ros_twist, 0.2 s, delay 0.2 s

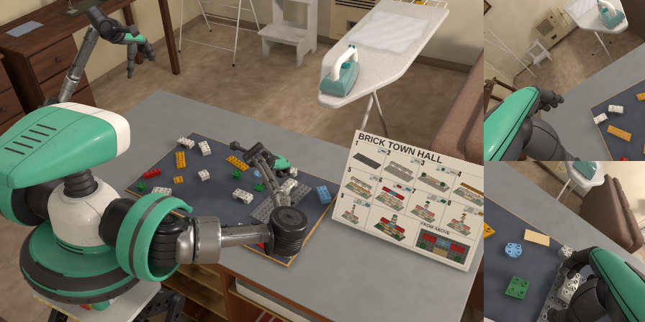R 601 -215 72, 2 3 -100, 98 -19 1, 54, tips 15 12 125, 24 81 125, 6 82 125, -10 40 66, -21 39 60. L 557 215 446, 0 0 -100, -100 0 0, 96, tips 15 12 123, 21 -106 124, 4 -106 125, -13 -107 122, -28 -104 102. Base. Camera -446 -755 1148, 65 41 -64, 47 -88 -8

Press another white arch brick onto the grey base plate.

right_twist: {linear: {x: -0.112, y: 0.143, z: -0.018}, angular: {x: -0.04, y: 0.01, z: 0.10}}
right_gripper: {position: 0.039}
right_thumb: {thumb_x: 0.002, thumb_y: 0.051, thumb_z: -0.006}
right_index: {index_x: -0.003, index_y: -0.017, index_z: -0.001}
right_middle: {middle_x: 0.000, middle_y: -0.013, middle_z: -0.001}
right_ring: {ring_x: 0.000, ring_y: 0.000, ring_z: 0.000}
right_little: {little_x: 0.001, little_y: 0.001, little_z: -0.005}
left_twist: {linear: {x: 0.000, y: 0.000, z: 0.000}, angular: {x: 0.00, y: 0.00, z: 0.00}}
left_gripper: {position: 0.096}
left_thumb: {thumb_x: 0.000, thumb_y: 0.000, thumb_z: 0.000}
left_index: {index_x: 0.000, index_y: 0.000, index_z: 0.000}
left_middle: {middle_x: 0.000, middle_y: 0.000, middle_z: 0.000}
left_ring: {ring_x: 0.000, ring_y: 0.000, ring_z: 0.000}
left_little: {little_x: 0.000, little_y: 0.000, little_z: 0.000}
cmd_vel: {linear: {x: 0.000, y: 0.000}, angular: {z: 0.00}}
